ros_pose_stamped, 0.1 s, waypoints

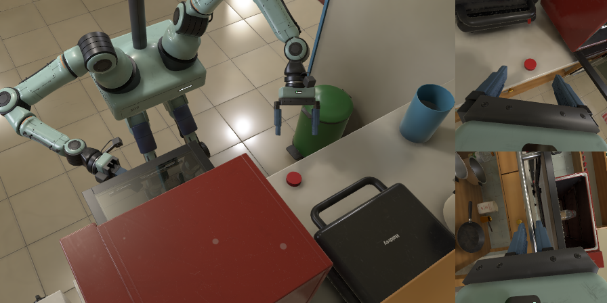R 383 -263 -16, 88 48 1, -1 0 100, 21. L 538 177 118, 66 -38 -65, -50 -87 0, 94. Camera 1064 -420 1072, -48 33 -81, 53 85 3
right_pose: {position: {x: 0.3834, y: -0.2630, z: -0.0160}, orientation: {x: 0.360, y: 0.606, z: 0.609, w: 0.364}}
right_gripper: {position: 0.0212}
left_pose: {position: {x: 0.5376, y: 0.1772, z: 0.1180}, orientation: {x: 0.876, y: -0.235, z: 0.407, w: 0.107}}
left_gripper: {position: 0.0939}

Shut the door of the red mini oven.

right_pose: {position: {x: 0.3843, y: -0.2630, z: -0.0155}, orientation: {x: 0.360, y: 0.605, z: 0.610, w: 0.365}}
right_gripper: {position: 0.0000}
left_pose: {position: {x: 0.5377, y: 0.1772, z: 0.1178}, orientation: {x: 0.876, y: -0.235, z: 0.407, w: 0.107}}
